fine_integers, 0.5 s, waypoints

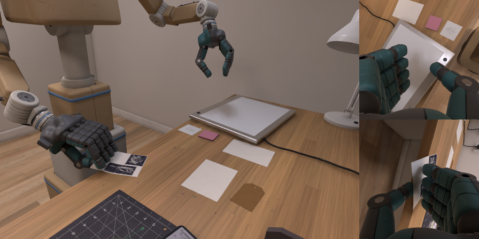R 350 -162 16, 75 38 -54, 48 25 84, 11, tips 0 -19 180, 43 17 183, 14 17 183, -14 17 183, -43 17 183. L 436 372 211, 43 -30 -85, -84 -48 -25, 45, tips 0 37 181, 43 -34 183, 14 -34 183, -14 -34 183, -43 -34 183. Camera 860 -484 405, -53 74 -41, 81 59 3
34975,-16151,1630,12371,20389,11119,1053,0,-1928,17952,4273,1705,18317,1424,1705,18317,-1424,1705,18317,-4273,1705,18317,43575,37220,21088,25432,-15921,8388,4548,0,3741,18055,4273,-3387,18342,1424,-3387,18342,-1425,-3387,18342,-4273,-3387,18342

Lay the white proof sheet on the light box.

34954,-15817,2193,12356,20397,11118,1179,0,-2016,17967,4273,1769,18321,1424,1769,18321,-1424,1769,18321,-4273,1769,18321,44287,32313,19707,21437,-19862,10562,4568,0,3720,18069,4273,-3432,18397,1424,-3432,18397,-1424,-3432,18397,-4273,-3432,18397
